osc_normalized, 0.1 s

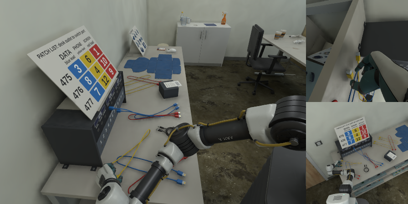R 197 -643 24, -71 -11 -69, 14 -99 1, 13, tips 14 27 124, 15 67 125, 6 43 74, -10 41 66, -21 39 59. Base. Camera 436 -290 683, -67 -46 -58, -56 83 0

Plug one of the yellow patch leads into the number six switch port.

[-0.002, 0.000, -0.015, 0.000, 0.000, 0.000, 0.84, 0.000, 0.010, 0.000, 0.001, -0.013, 0.000, 0.000, 0.000, 0.000, 0.000, 0.000, 0.000, 0.000, 0.000, 0.000, 0.000, 0.000, 0.000]
